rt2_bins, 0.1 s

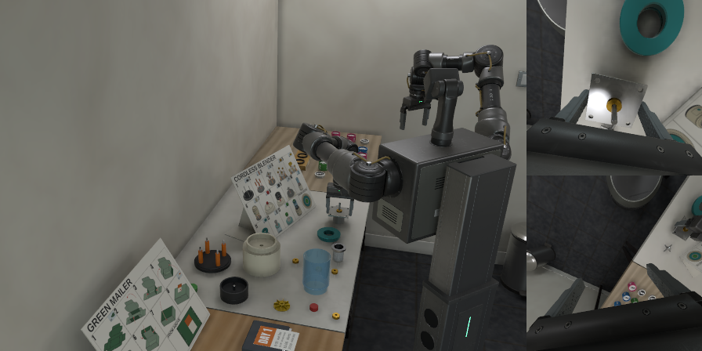R 518 -326 381, 0 0 -100, 0 100 0, 110. L 519 24 53, 0 0 -100, 65 76 0, 83. Base. Camera -1043 1169 1092, 81 -41 -42, -45 -89 0

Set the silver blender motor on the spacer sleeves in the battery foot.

0 128 128 128 128 128 128 0 126 142 137 128 128 128 84 128 128 128
